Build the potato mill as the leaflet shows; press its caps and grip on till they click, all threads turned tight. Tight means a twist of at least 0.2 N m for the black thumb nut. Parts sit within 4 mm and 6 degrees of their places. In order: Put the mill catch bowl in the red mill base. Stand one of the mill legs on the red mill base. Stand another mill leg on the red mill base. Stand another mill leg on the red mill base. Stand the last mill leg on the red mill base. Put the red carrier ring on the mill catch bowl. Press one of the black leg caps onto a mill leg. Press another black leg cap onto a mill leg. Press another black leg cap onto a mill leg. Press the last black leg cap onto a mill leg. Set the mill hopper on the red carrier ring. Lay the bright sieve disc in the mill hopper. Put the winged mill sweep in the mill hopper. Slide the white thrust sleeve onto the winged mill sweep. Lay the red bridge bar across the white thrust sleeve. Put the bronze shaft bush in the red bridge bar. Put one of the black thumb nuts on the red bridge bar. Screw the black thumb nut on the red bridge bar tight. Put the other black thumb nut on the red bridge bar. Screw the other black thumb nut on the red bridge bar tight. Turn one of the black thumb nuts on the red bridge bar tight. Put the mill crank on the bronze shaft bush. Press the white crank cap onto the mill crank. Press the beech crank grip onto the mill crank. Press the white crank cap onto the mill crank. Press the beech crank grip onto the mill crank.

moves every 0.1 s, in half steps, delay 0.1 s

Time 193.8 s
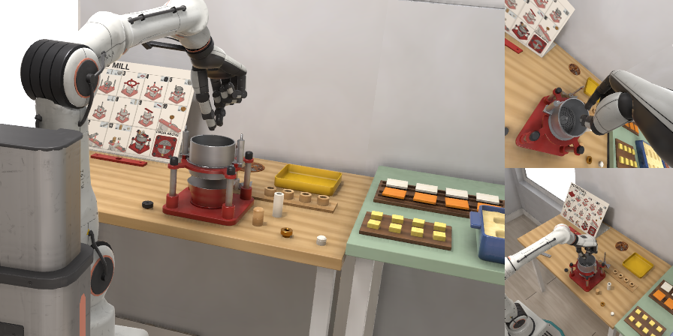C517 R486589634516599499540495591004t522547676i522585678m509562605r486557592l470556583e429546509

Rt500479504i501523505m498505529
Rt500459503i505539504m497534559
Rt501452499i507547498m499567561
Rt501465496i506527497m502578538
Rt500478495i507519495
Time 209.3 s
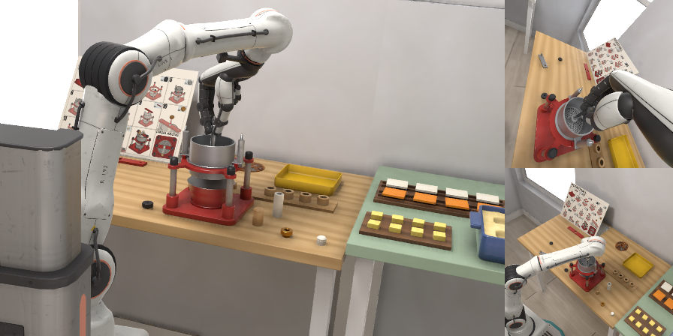C517 R486593633498600505435495576000t522556676i534575678m508576677r485561579l469559573e446548532

Rt501510497i499495499m500496498r500500501
Rt500502499i499502500m500503499r500497504l501498505
Rt500492500i501511501m500510500r500499507l502496507
Rt500488501i501511501m500511501r500498508l501498506
Rt500487501i500510500m501510501l500499503
R498500499t500494501i499504500m501504501r500500503l500500502
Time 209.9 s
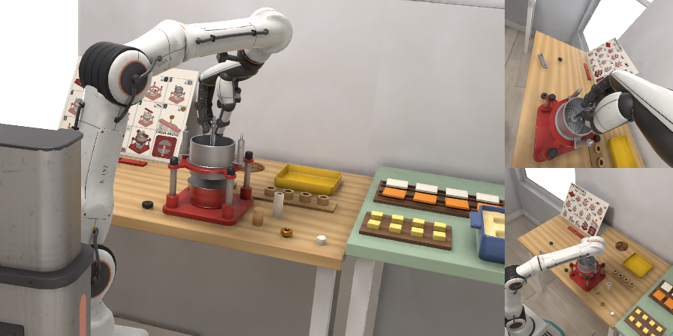C517 R486593633498600506435495576017t522548676i535586679m508586678r486558588l470556579e446548532

Rt500499500i499501499m500501500r500500503l500500502
Rr500500503l501500502
Rr500500503l501500502
Rr500500502l501500502
Rr500499502l500500502
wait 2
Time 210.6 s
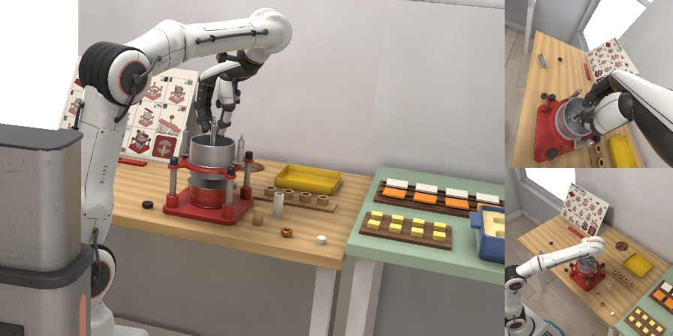C517 R486593633498600506435495576022t522545676i533588678m509589678r486558593l469556584e446548532

R501470498t500494500i500507500m500506500
R503440499t500491500i500509500m500509500
R508420498500506500500
R520424497498514499500
R551460494498524499500
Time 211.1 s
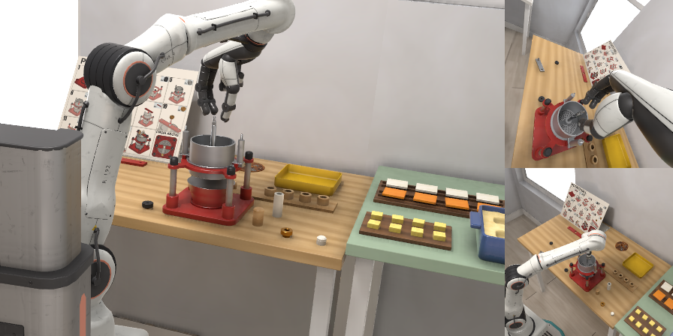C517 R488580633499600506438495578039t521536676i533597678m509597678r486557594l469556584e447549533

R580508491497532501500
R590542490497534501500
R585558490498536499500
R581570490498538499500
R574576490498536499500
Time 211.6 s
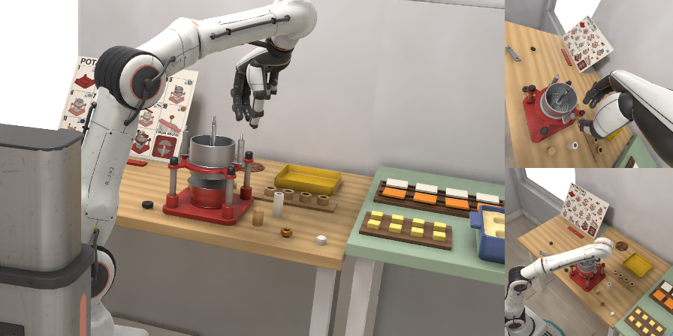C517 R508586631499600503464497593040t521536676i533597678m509598678r486557594l469556584e452550534

R567580491499536497500
R561584492499536497500
R551588494499536497500
R542590494499536497500
R528580495498530495500
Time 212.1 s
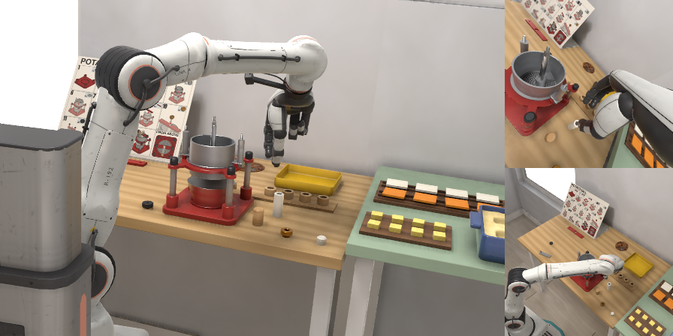C517 R525609630499600501496499600040t521536676i533597678m509598678r486557594l469556584e452549532

R518566496500524496500
R508550498500518496500
R504536497499514497500
R498518499
R498506499501502498500
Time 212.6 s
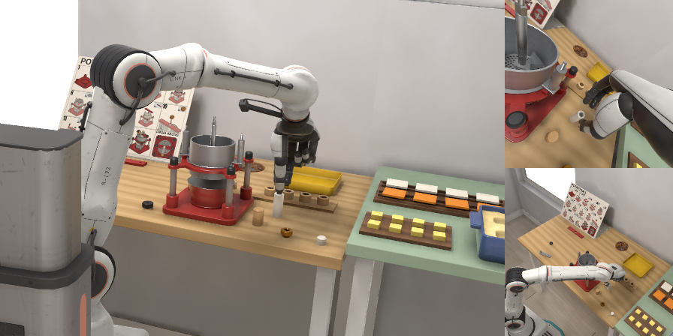C517 R529623629500600500515500599040t521536676i533597678m509598678r486557594l469556584e450549531

hold
R499498497
hold
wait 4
R497500501
hold
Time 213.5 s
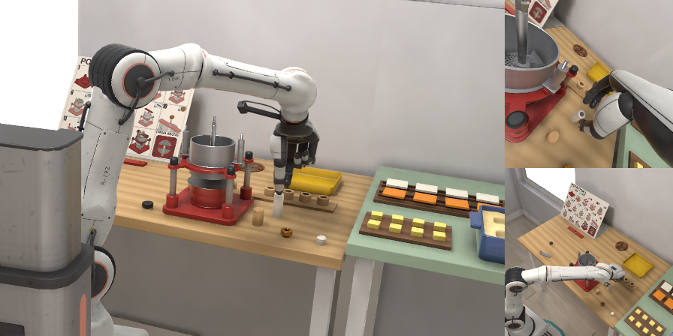C517 R529624629501600500515500599040t521536676i533597678m509598678r486557594l469556584e450549531

hold
hold
R496508498
R495518497
R496526498
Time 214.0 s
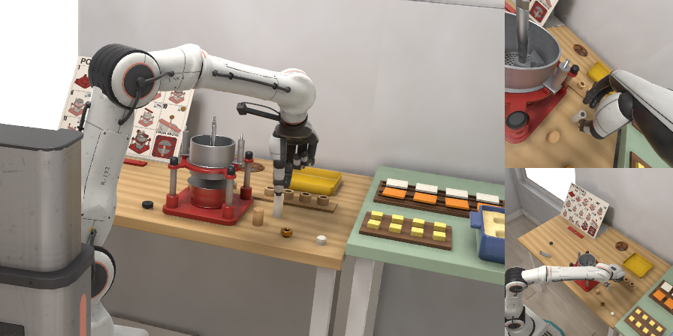C517 R529625629501600500515500599040t521536676i533597678m509598678r486557594l469556584e450548531

R498526499
R498522499
R499518497
hold
hold
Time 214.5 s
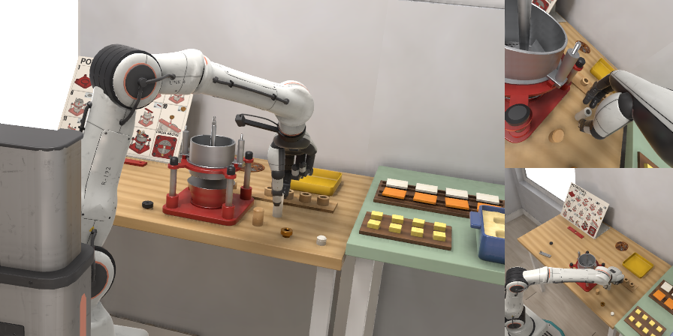C517 R529632629501600500515500599040t521536676i533597678m509598678r486557594l469556584e450549531

R498498499
hold
Rt500503500i500498500m500497500
Rt500505500i500496500m500495500
Rm500495500
Rt500504500i500496500m500495500
Rt500503500i500496500m500495500
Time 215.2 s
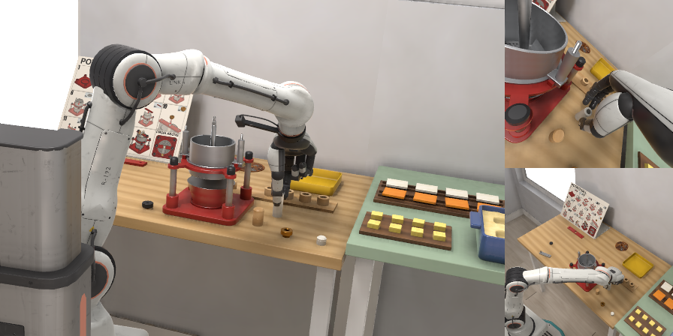C517 R529632629501600500515500599032t522540676i533594678m509593678r486557594l469556584e450549531

Rt500503500i500496500m500495500
Rt500503500i500496500m500495500
Rt500503500i500496500m500495500
Rt499503500i500496500m500495500
Rt499504500i500496500m500494499
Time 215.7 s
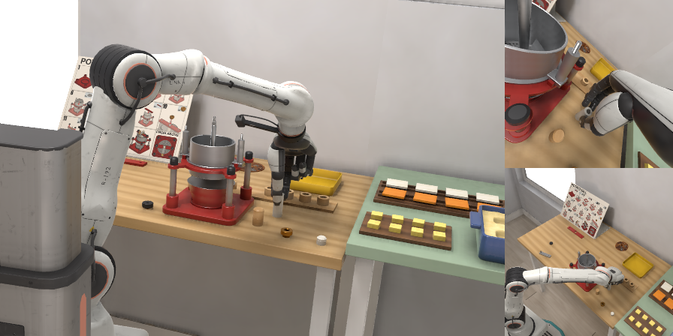C517 R529632629501600500515500599020t522545676i533587678m509585678r486557594l469556584e450549531

Rt499499500i500496500m500500499
Ri500496500
Rt500499500i500495500
Ri500495500
Rt501505499i500500499m500499500
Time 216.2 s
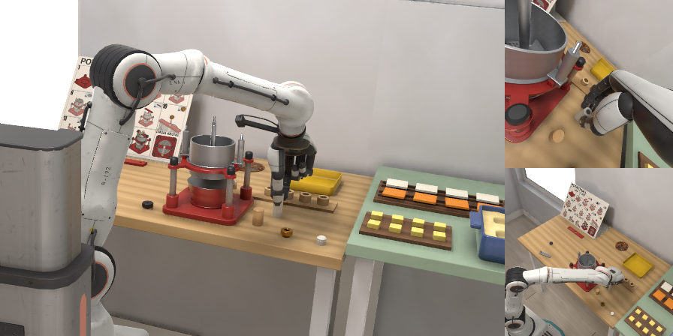C517 R529632629501600500515500599018t521543677i534582678m509584677r486557594l469556584e450549531

Rt501509498i499500499m500498499r500500496l501500497
Rt501508498l501501496
Ri499497499m500498499r500500496
Rt500506499i500495499m500497499r500500496l501501497
Rm500496499r500500496l501501497
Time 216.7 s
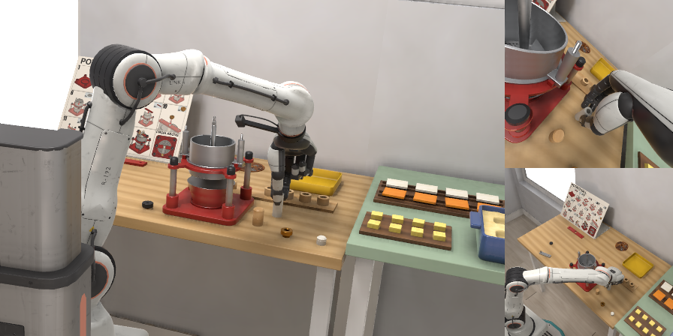C517 R529632629501600500515500599016t522546676i533583678m509584677r486557590l470557581e450549531

Rt500507498r500501496l501501497
R498494499r500501496l500501497
R498470499r500501496l500501497
R498440499
R496414500t501508498r500501497l500501497
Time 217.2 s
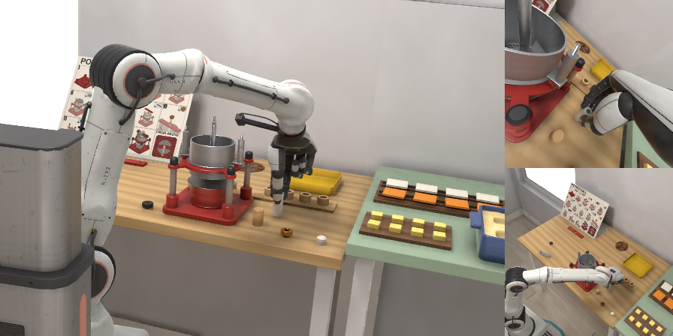C517 R528629629500600500515500599015t521546676i534582678m509583678r486558584l470558576e450549531

R488400500t501507499
R481396501t501508498i499495498r499502498
R476396503t501509498m500496498
R469396503t501511497i498494498m500495498r499502499
R460400503
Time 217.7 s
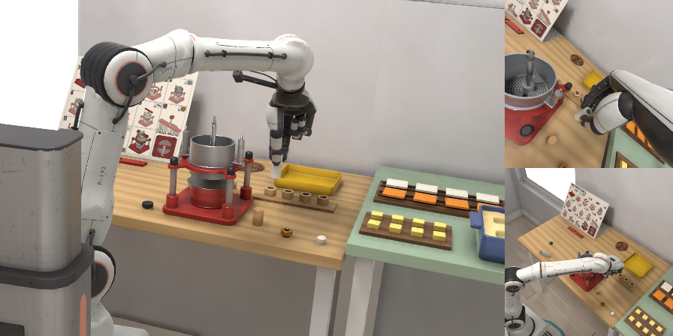C517 R525603630501600501515499599015t521546676i534581678m509583677r486560580l469559573e447548528

R449402506r500501499
R440408506502500501500
R432416508
R425426507
R417438509
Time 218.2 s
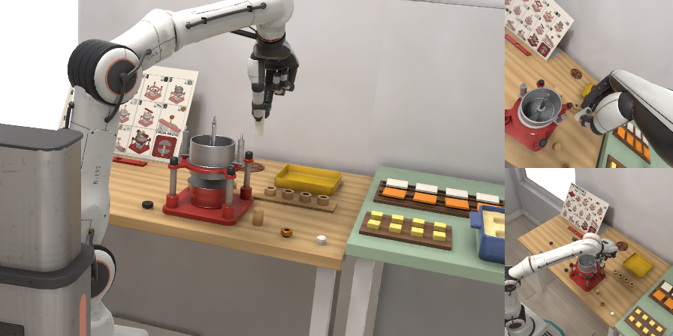C517 R510578631501600501516498599015t521546676i533581678m509583677r486561580l469559572e442547526

R410450510
R417470509
R431490505
R454510505
R474518502
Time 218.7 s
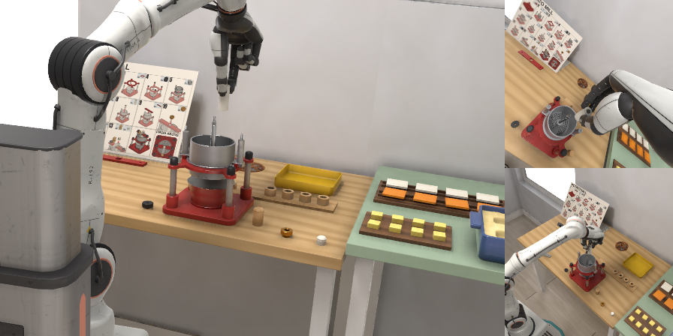C517 R489568633501600501516499599015t521546676i533581678m509583677r486561580l469559572e435546521

R490514501
Rt500507498i499496498m500497499
hold
hold
Ri500496499
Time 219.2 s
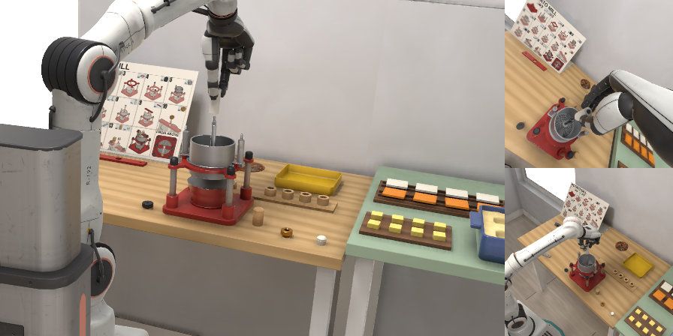C517 R485570634501600501515499599015t521546676i533582678m509583677r486561580l469559572e434545519

hold
hold
R499502497501500498500
R496506498502500492500
R496508498502500492500
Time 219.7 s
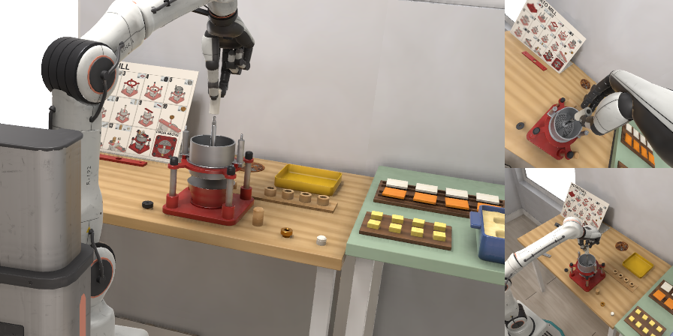C517 R485571634501600502515498599015t521546676i534581678m509583678r486561580l469559572e434545519

R498508499
R501510498
R501510498
R499510497
R498510499
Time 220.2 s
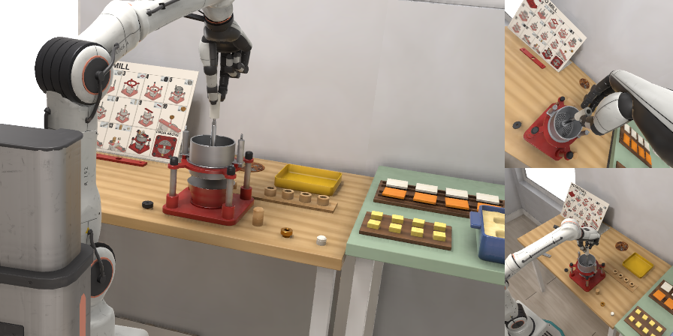C517 R485573634505600502515497599015t521546676i534581678m509583678r486561580l469559572e432545516

R500508500
R500510500
R501510498
R501510498
R501508498t502507499
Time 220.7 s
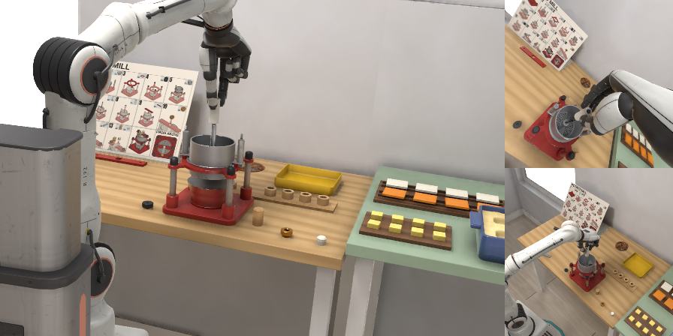C517 R485576634504600502515497599015t521546676i534581678m509583678r486561580l469559572e432545515

R498510499
R498508499
hold
hold
R501498498
hold
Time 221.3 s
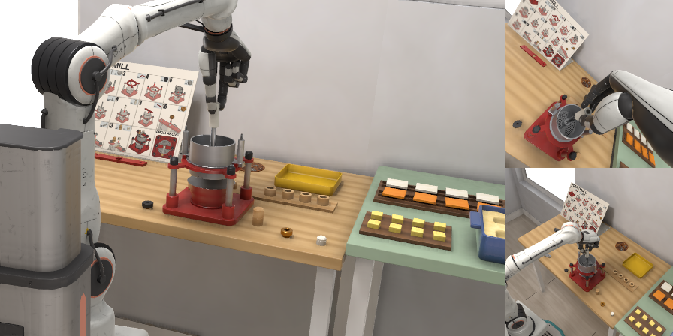C517 R485579634505600502515497599015t522546677i534582678m509583678r486561580l469559572e431545515

hold
R503498499
hold
R501500498
hold
Rt500507498
R500506500
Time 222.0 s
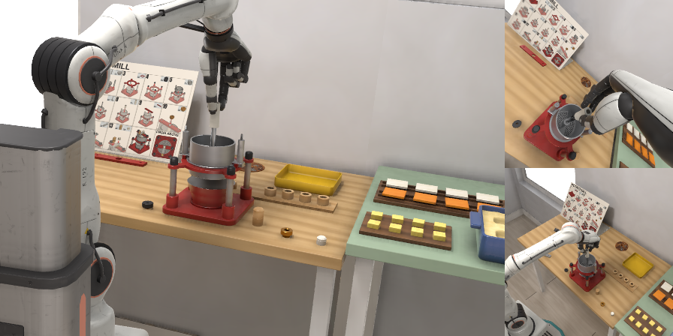C517 R485579634505600502515497599015t522546677i534582678m509583678r486561580l469559572e431545515

R500518500
R499530497
R499536497
R500540500
R500544500
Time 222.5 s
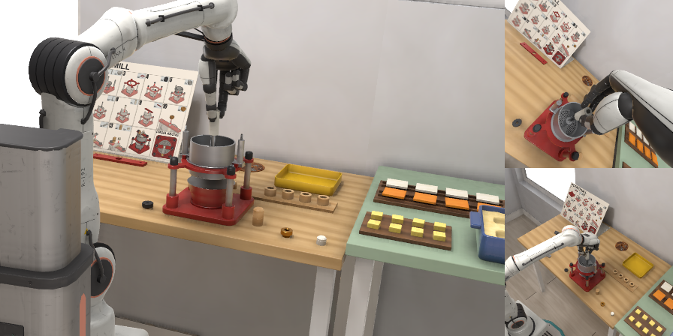C517 R485584634504600502515497599015t522546677i534582678m509583678r486561580l469559572e430545513

R500542500
R501538498
R501532498
R500526500
R500520500
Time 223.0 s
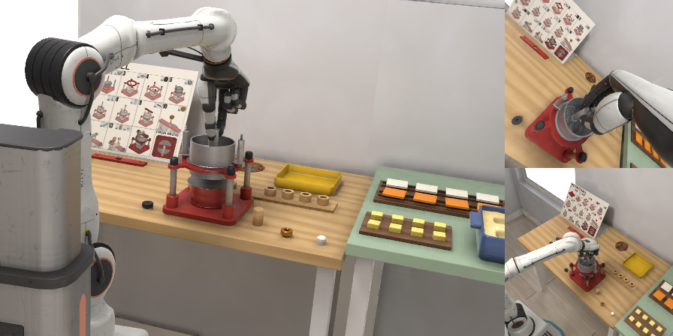C517 R485596634504600502515497599015t522546677i534582678m509583678r486561580l469559572e430545512

R500516500
R501508498501500498500
R499504497
hold
hold
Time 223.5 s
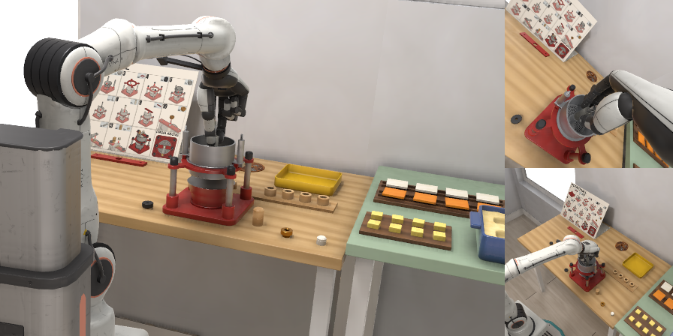C517 R486599634505600502515497599015t522546677i534582678m509583678r486561580l469559572e429546511

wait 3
R500500500
hold
hold
Rt500505499i499497500
Rt500502500i500499500m500499500
Rt500499500i500501500m500501500
Rt500499500m500502500
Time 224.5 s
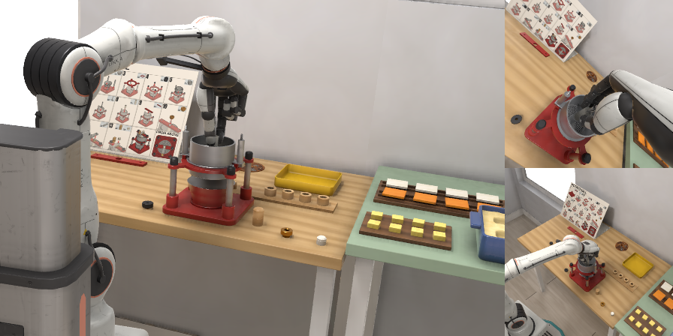C517 R485599634505600502515497599016t522545677i534582678m509583678r486561580l469559572e429546511

Rt500498500i500502500m500502500
Rt500498500i500503500m500503500
Rt500495500i500508500m500506500r500499502l500499502
Ri500509500m500507500r500498506l500500504
Rr500498505l501497507
Rr500498509l501498504
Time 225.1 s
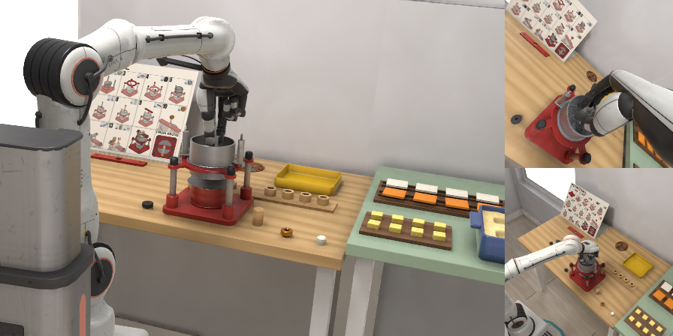C517 R485600634505600502515497599031t521540677i534592678m509592678r486559584l469559575e429546511

Rl501496505
Rr500499507l501498504
Rr500500503
Rt500501500i499500500r500500502l501500502
R500496500l500501502
